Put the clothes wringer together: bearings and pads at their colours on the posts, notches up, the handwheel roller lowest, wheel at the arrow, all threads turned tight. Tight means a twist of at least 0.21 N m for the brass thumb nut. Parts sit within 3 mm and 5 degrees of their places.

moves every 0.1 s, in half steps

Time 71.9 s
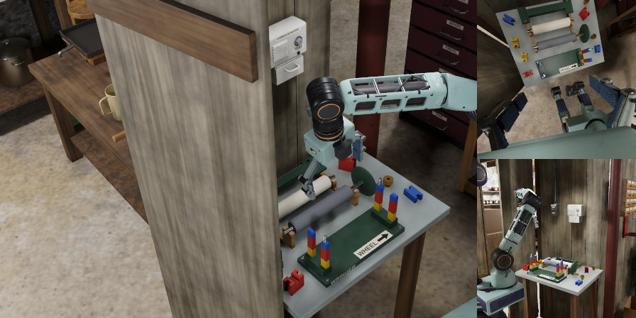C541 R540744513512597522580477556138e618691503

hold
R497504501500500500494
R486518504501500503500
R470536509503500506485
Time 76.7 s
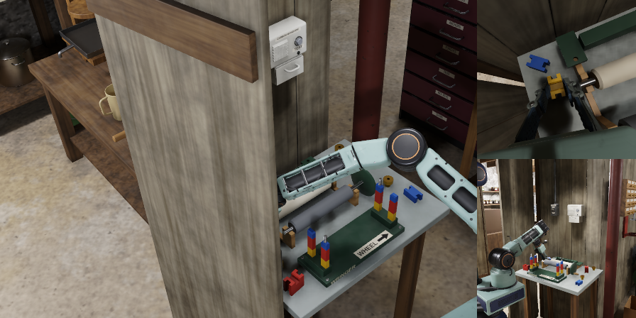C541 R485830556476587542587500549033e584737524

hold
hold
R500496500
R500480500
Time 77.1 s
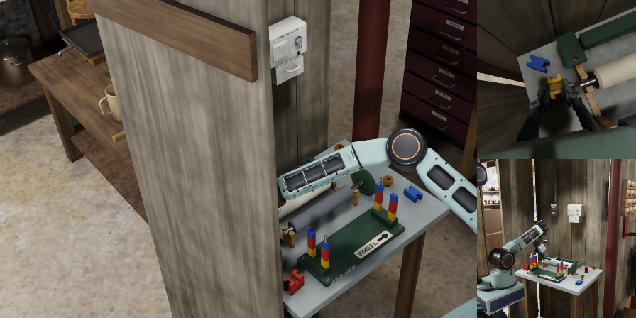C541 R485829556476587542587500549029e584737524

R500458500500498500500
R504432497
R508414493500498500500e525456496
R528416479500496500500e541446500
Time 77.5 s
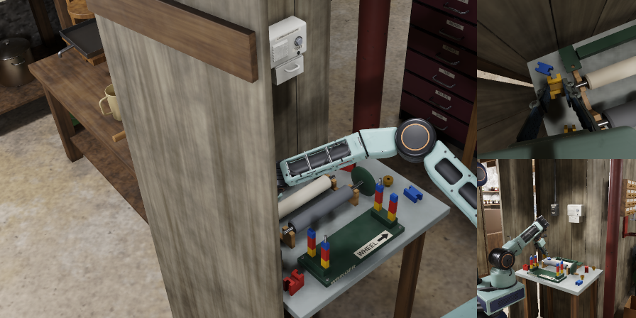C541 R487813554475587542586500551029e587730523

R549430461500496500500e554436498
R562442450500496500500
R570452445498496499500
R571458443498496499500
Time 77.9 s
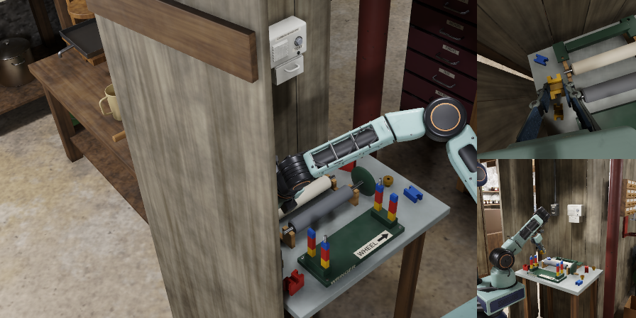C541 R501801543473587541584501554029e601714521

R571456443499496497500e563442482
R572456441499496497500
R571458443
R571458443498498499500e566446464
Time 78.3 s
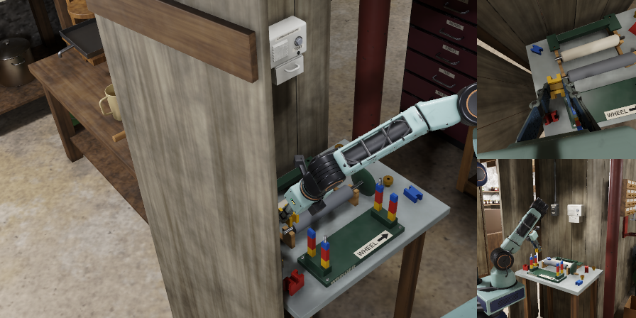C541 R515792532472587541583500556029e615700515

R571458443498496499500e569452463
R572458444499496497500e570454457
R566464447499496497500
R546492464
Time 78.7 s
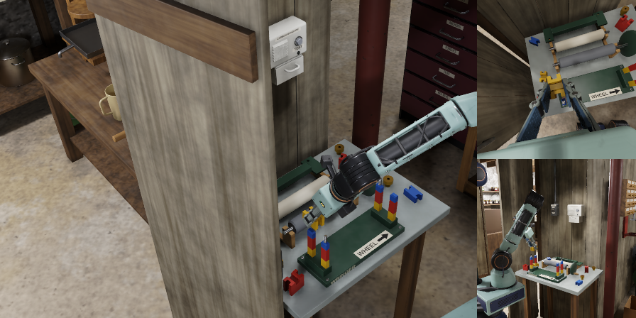C541 R531783519471587540581500559029e631690505

R521518482498498499500
R506520494
hold
hold
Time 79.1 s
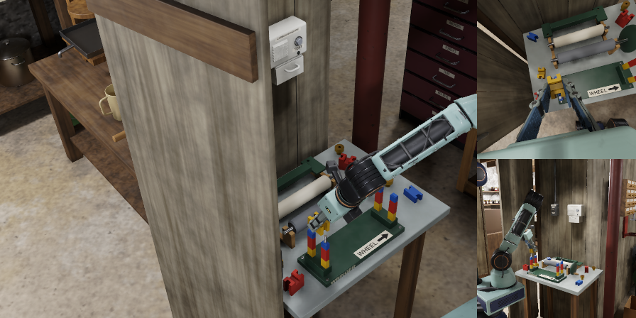C541 R533786517471587539580500560029e632689504

hold
R498514499498500499500
R498530499497500501500
R497536501
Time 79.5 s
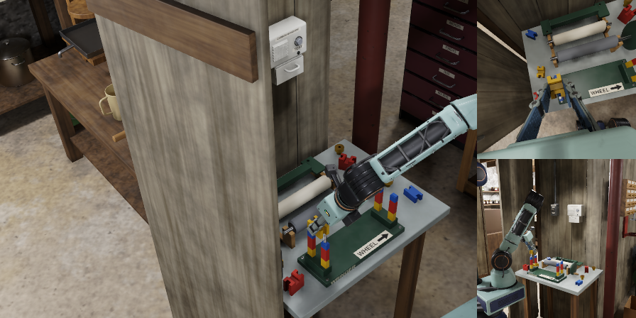C541 R532790518471588538580501559029e631690505

R500534500e484508512
R501536498e483510514
R500540500e480512512
R500556500e472518517
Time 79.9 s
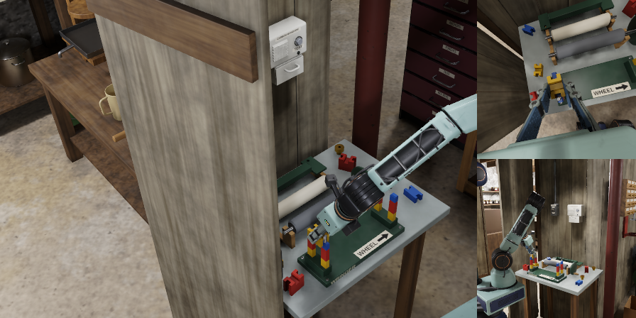C541 R533798518471588539580501559030e627692507

R501570498e464524523
R500576500e458530529
R501572498e460534530
R501558498
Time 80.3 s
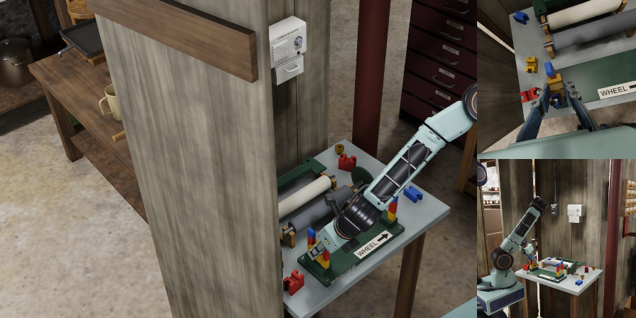C541 R533815518471588538580501559029e618698513

R498538499
R498518499
hold
hold
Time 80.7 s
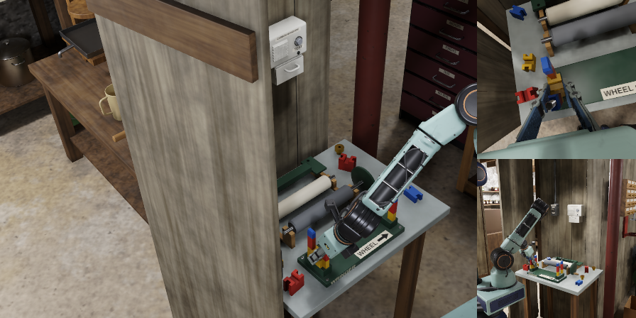C541 R533819518471587539580501559029e615701516

R501502498498500499514
hold
R500498500
hold
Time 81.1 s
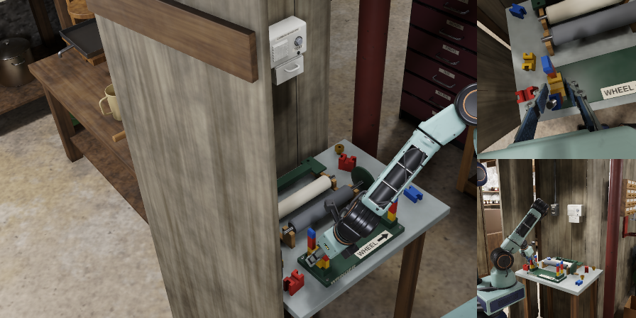C541 R532819517471588538580501560044e615701516

hold
hold
R499496502
R499480502
R500458500500502500503
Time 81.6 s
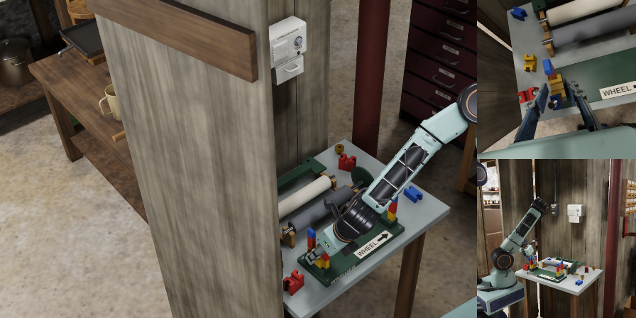C541 R532816518471588538581501559044e616700515

R500432500500504500500e535466469
R501410503500506500500e544462463
R502400501500506500500e546462462
R498400499500506500505e540470465
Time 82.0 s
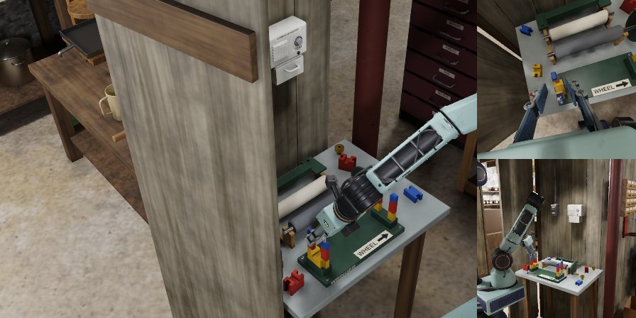C541 R533796517472588539583501556048e625692507

R488406498499508497500e522480473
R472416496499510497504e496490482
R450466488498510499500e453506499
R431524484498510499500e413526516
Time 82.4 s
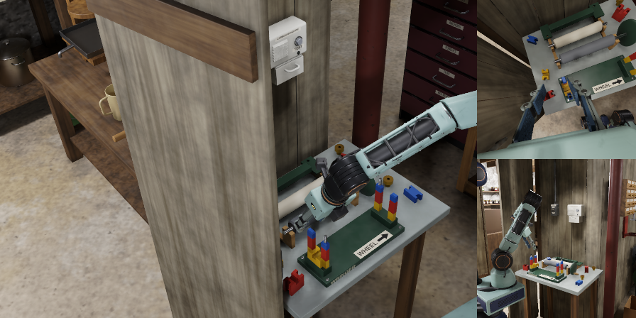C541 R527783516476589539586501551055e624690503

R425562486498510499500e400542524
R434576491500508500504e404550524
R444584501500506500500e416554524
R450590511500506500500e426558523
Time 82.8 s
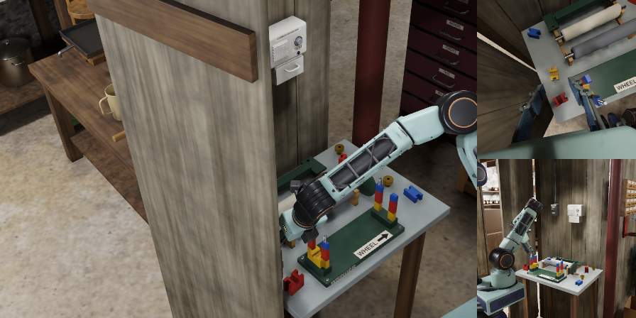C541 R511801515480589540590500544059e603700509

R462590522500506500500e441558524
R473586528499506502500e452554524
R483568527501504503500e469542519
R489548519501502503500
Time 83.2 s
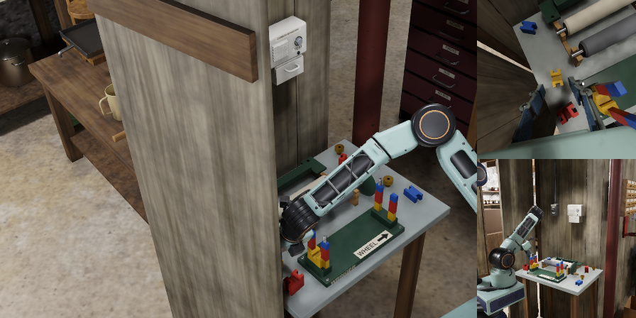C541 R505817520482589541591500541059e592712513

R495524509
R500508504
R500500500500500500500
R500500500
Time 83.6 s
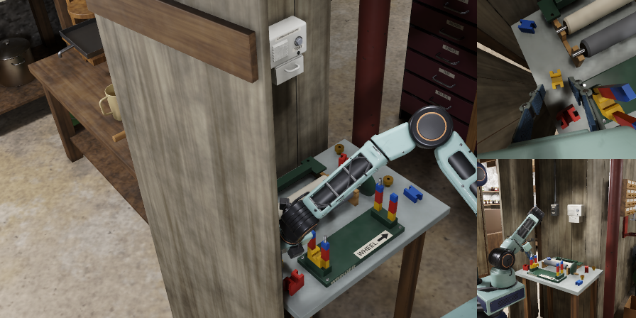C541 R505819521482589541591500540059e591714514

R499502502500500500495
R498512508500502500500
R495524513500504500489
R493536517500504500500
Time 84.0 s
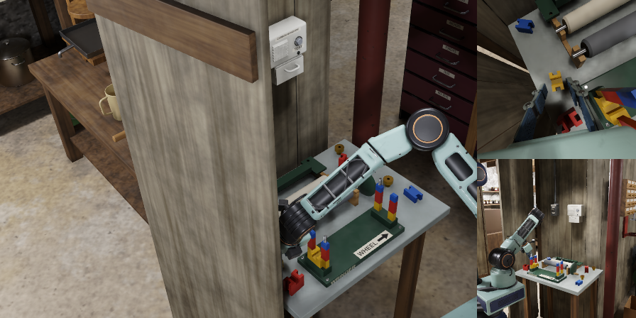C541 R504822523483589542592500539047e590715515

R492542518500504500496
R493538517
R495528513
R498512508
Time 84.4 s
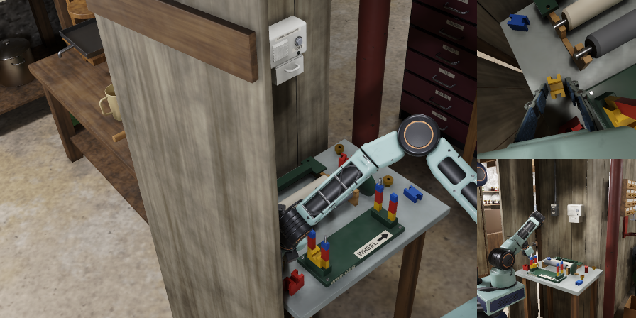C541 R503830526483589542593500537045e587721516

R499504502
hold
R500500500500500500460
R500500500500500500460
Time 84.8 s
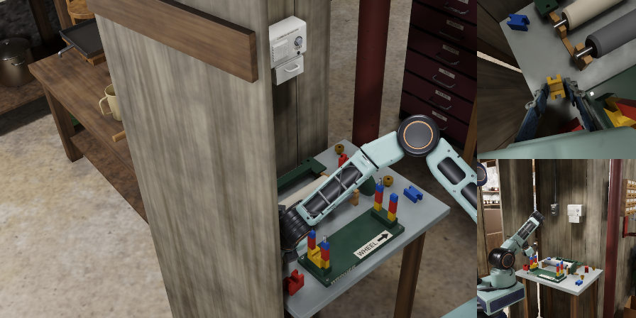C541 R503830526483589542593500537037e586721516

R500500500500500500460
R500500500500500500469
R500496500
R500478500e510492503
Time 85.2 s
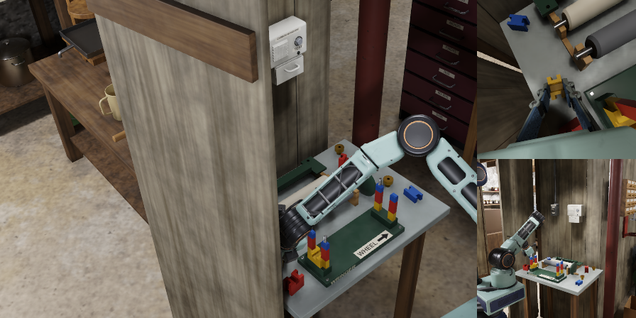C541 R503829526483589542593500537029e587721516

R500454500500498500500e518482501
R502426501500496500500e529464493
R500404500500496500500e535454487
R500394500500496500500e537452486
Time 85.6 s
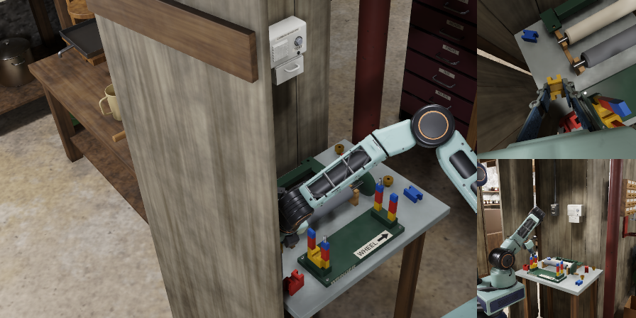C541 R503811526482589541592500540029e593714515

R505396503500494500500e540456486
R518400508500492500500e551454487
R537408516501494498500e561452488
R560428524501494498500e577452490
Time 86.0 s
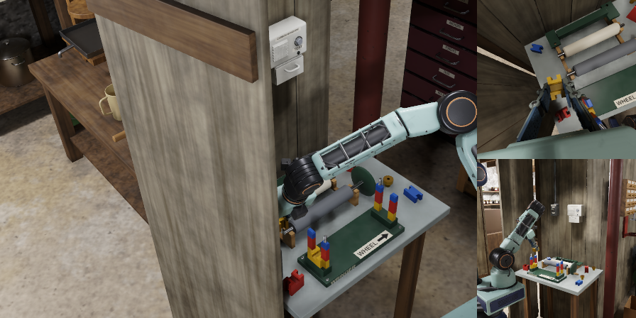C541 R509790529480589540589500545029e604703512

R579450530500494500500e592456492
R592470536500494500500e599460491
R599484537499494497500e598466488
R597492536499494497500e596472485
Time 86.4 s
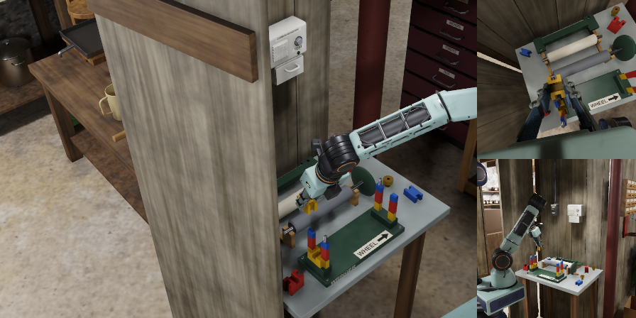C541 R529784536477589539587500549029e625694510

R599494537498494499500e595480482
R600496538498496499500e596486480
R600494538501496498500e595494482
R599494537501494498500e596504485
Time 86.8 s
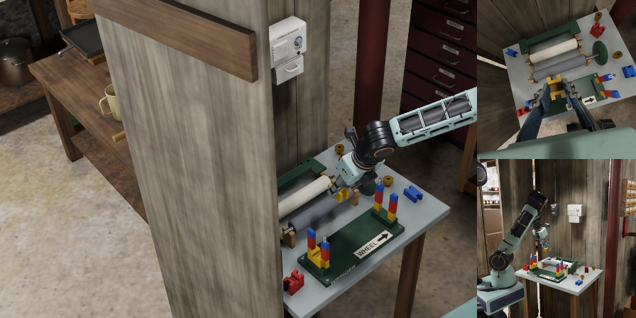C541 R551783544476589538585500553029e647691505

R599494539e599512487
R599494539500496500500e598522488
R598494538500494500500e599530487
R599496537501494498500e596536485
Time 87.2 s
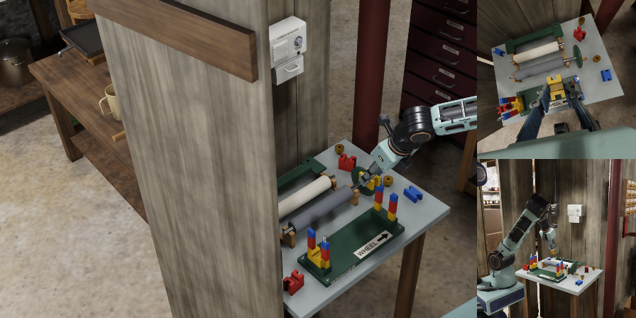C541 R570781551474589537582501557029e670695502

R591502535499496497500
R563518523498498499500
R530530512500498500500
R507522504
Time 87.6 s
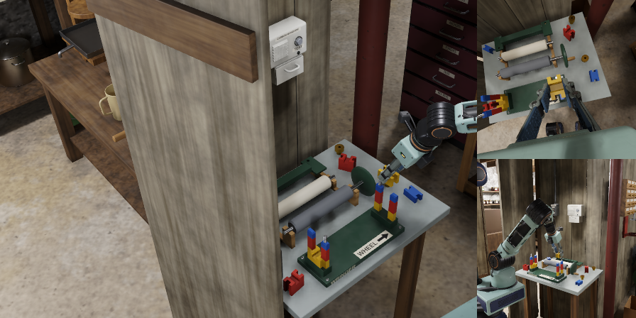C541 R585786556473589536581501559029e683701500

R503508499501500498500
hold
hold
R498516503
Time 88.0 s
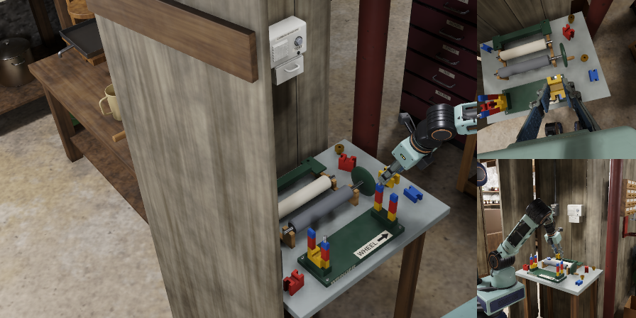C541 R585786556473589536581500559029e683701500

R500534504498500499500
R501538503
R500536500
R500538500e494506515
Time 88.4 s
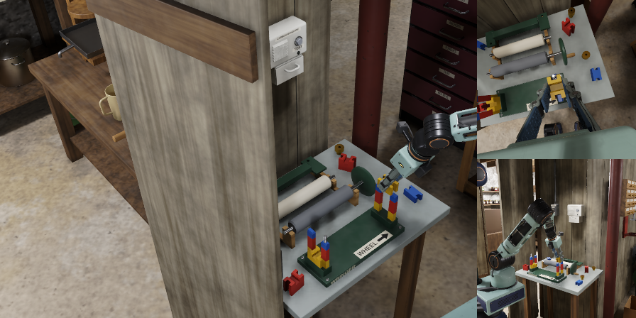C541 R585795557474590536581500559029e680701503

R498542499
R501556498
R499570497
R500572500e481516533
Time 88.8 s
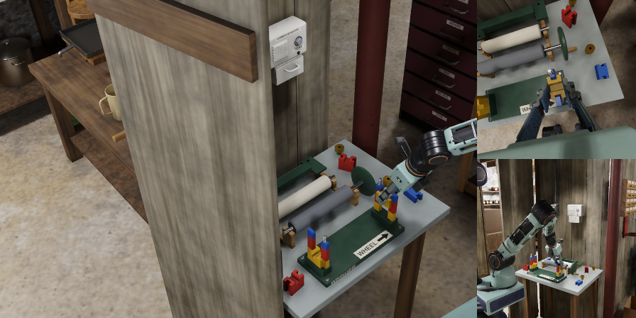C541 R585808557474590536581500559029e677703507

R500568500
R500554500
R501538498
R501518498
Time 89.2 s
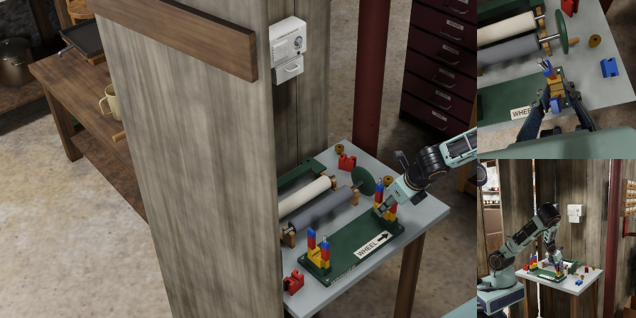C541 R585819557474590536581500559029e674707514

hold
hold
R500500500499500502514
hold
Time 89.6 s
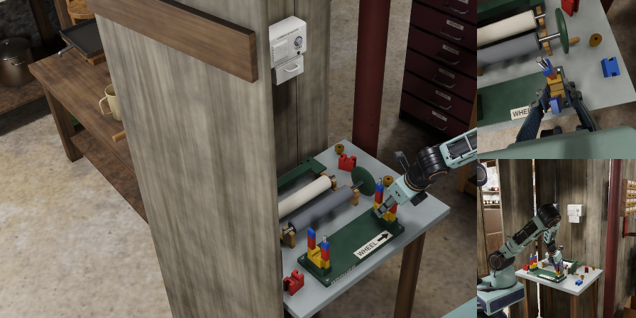C541 R585819557473590536581501559036e674707514

hold
hold
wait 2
R500496500
R500480500501498498500
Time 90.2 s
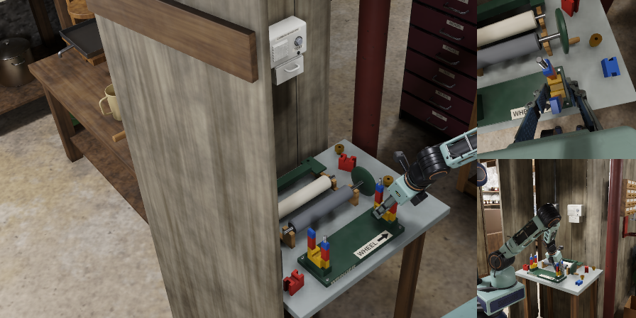C541 R585818557473590535581501559044e674707514

R500460500502494497504e506482476
R500432500507480492500e518478464
R502414501510468487505e526480457
R501404503513460484500e532490463
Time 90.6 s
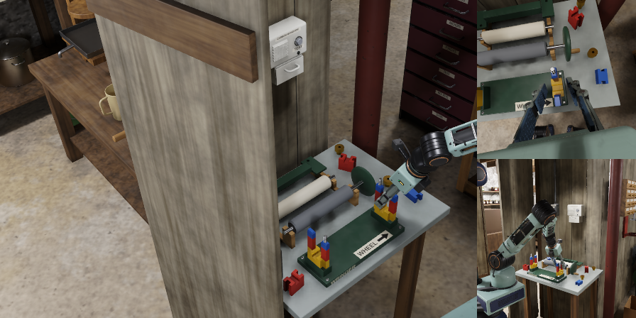C541 R585807557473590536574495567049e678702507

R498404503514454483504e532502475
R491410504516448479500e522508489
R480424503519444478504e508512507
R465456506520442477500e487512527
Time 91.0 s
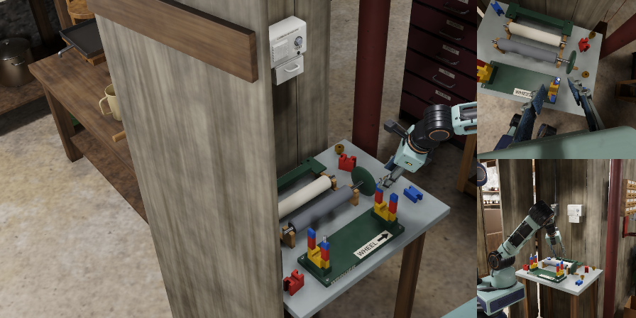C541 R583785557473589536537475589058e683704504

R449492508520442477500e464510544
R436530512520444477500e446512555
R430554511519448478505e435516560
R428568510515452481500
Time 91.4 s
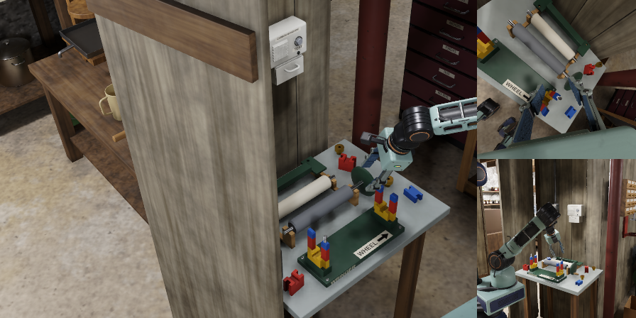C541 R570789559473589537492460591063e672707515

R432570510514454483500
R432572510516456484500
R437568511516460484503e431534551
R450552507511468488500
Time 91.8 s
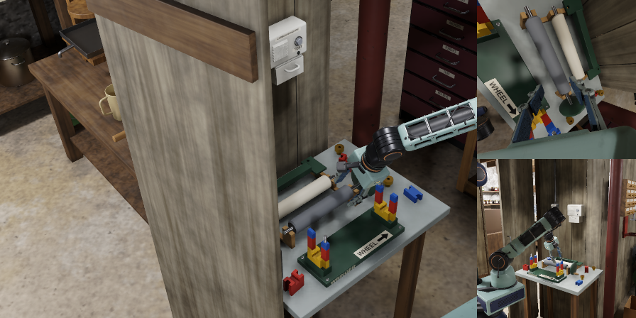C541 R555805562473589538457454578066e656713527

R468536505507478492500
R483518502504490497500
hold
hold
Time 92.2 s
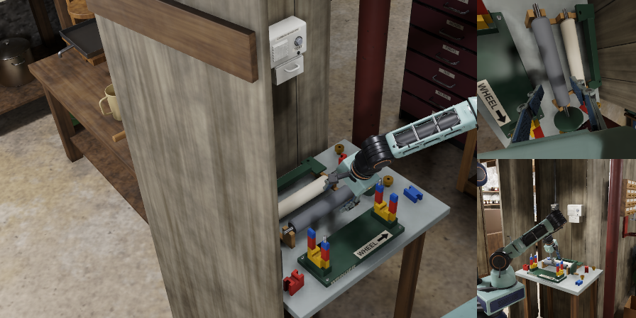C541 R550810562473589538448454572066e651716530

hold
R497512505
R491524511500498500494
R487538516
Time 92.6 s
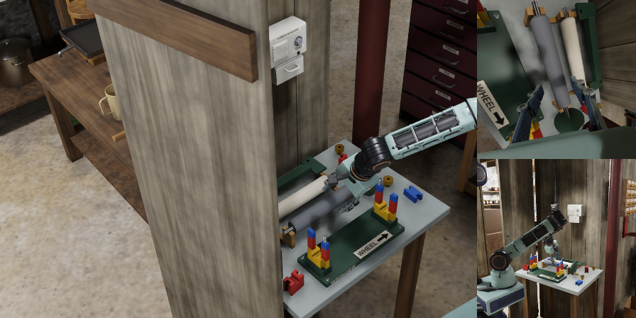C541 R550812564472588537448453572066e650717532

R486542517500500500492
R489536516e485528519
R490526513
R495514504
